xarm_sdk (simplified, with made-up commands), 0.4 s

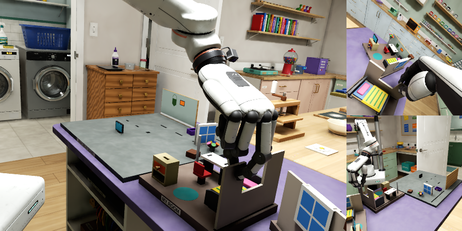R 617 36 148, 3 -3 -100, 65 -76 5, 1, tips 21 55 176, 33 77 178, 9 76 178, -14 61 79, -31 59 72. Base. Camera 473 -488 378, 2 97 -26, 100 1 10
arm.set_servo_cartesian([616.9, 35.9, 147.9, 177.3, -0.1, 40.7])
arm.set_gripper_position(5)
arm.move_thumb(21.3, 54.8, 176.3)
arm.move_index(33.2, 77.4, 177.6)
arm.move_middle(9.4, 76.3, 178.3)
arm.move_ring(-14.0, 60.7, 79.4)
arm.move_little(-31.0, 59.1, 72.0)
base.move(0.0, 0.0, 0.0)

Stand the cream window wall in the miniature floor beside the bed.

arm.set_servo_cartesian([616.8, 36.5, 141.8, 177.3, -0.2, 40.7])
arm.set_gripper_position(0)
arm.move_thumb(22.0, 71.7, 170.4)
arm.move_index(31.9, 69.8, 174.7)
arm.move_middle(8.2, 68.9, 174.5)
arm.move_ring(-14.3, 60.7, 79.3)
arm.move_little(-30.4, 58.8, 72.8)
base.move(0.0, 0.1, 0.0)
